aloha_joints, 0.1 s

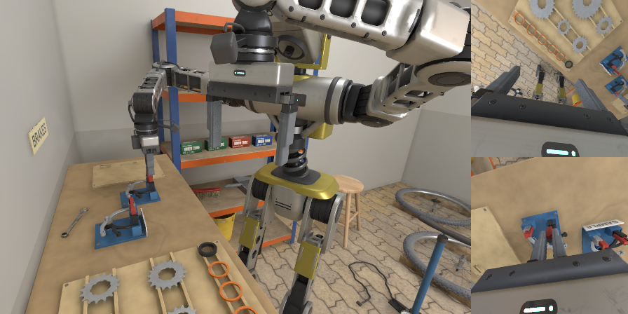R joints -47 102 36 124 91 -75 -111, 337 -333 961, 1 2 -100, 45 89 2, 12. L joints 115 26 -93 80 -69 101 -124, 476 111 1167, 0 0 -100, 0 -100 0, 110. Torso joints 447. Base. Camera 785 310 1283, -77 -54 -34, -59 81 4
[1.999, 0.449, -1.631, 1.398, -1.210, 1.759, -2.168, 1.00, -0.821, 1.787, 0.631, 2.170, 1.589, -1.304, -1.931, 0.11, 0.447, 0.000, 0.000, 0.000]

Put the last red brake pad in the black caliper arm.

[1.999, 0.449, -1.631, 1.398, -1.210, 1.759, -2.168, 1.00, -0.845, 1.790, 0.615, 2.167, 1.566, -1.267, -1.929, 0.08, 0.447, 0.000, 0.000, 0.000]
